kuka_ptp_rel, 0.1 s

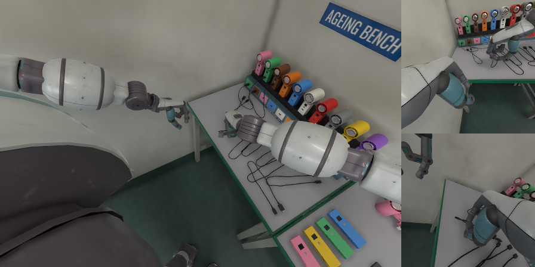R joints 76 20 -102 101 22 -51 71, 586 191 61, 7 10 -99, 80 59 12, 0, tips 24 49 133, 28 65 136, 9 56 78. L joints 50 86 -78 116 56 -15 45, 486 388 95, -3 -35 -94, -99 13 -2, 11, tips 21 -36 154, 23 -80 155, 9 -54 93. Torso joints 554. Base. Camera 107 40 743, 48 31 -82, 54 -84 0

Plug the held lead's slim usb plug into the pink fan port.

R: PTP_REL {A1 -1.56, A2 0.65, A3 2.84, A4 0.81, A5 -1.83, A6 -2.22, A7 4.54}
R: GRIP(0.2)
L: PTP_REL {A1 0.99, A2 -1.30, A3 -0.10, A4 -1.09, A5 3.18, A6 -0.78, A7 -3.41}
